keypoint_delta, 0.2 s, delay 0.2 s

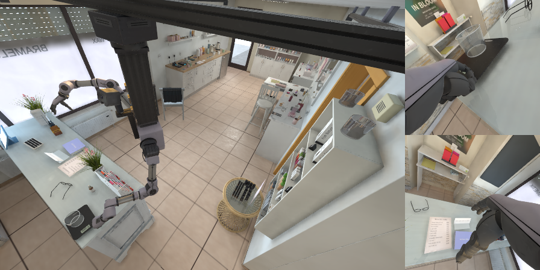R -1111 803 1059, 0 100 0, -89 0 -46, 96, tips 15 -12 123, 26 105 124, 5 106 125, -16 106 122, -40 102 103. L -705 1380 404, -12 99 12, 93 7 36, 0, tips 33 -78 95, 26 -109 123, 5 -40 64, -11 -38 59, -27 -36 54. Base. Camera 1401, 5 68 73, 100 -7 0

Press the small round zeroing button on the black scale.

R500500500 L499500500504500500504501500t501499500i500497496m500500500r500500500l500500500 B500500500
